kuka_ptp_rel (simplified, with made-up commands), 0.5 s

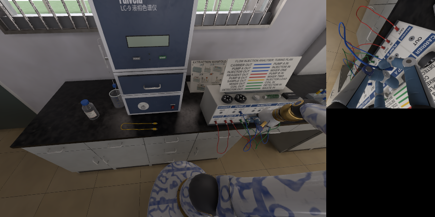R joints -68 -38 -113 101 -16 47 -49, 372 -395 216, 46 3 -89, 89 6 46, 13, tips 0 29 101, 8 0 128, -8 0 128. Torso joints 544. Base. Head -5 47. Camera 19 144 748, 68 -6 -73, -9 -100 0

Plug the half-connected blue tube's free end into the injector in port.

PTP_REL {A1 -12.37, A2 -12.49, A3 -8.06, A4 -23.47, A5 -5.52, A6 7.50, A7 0.57}
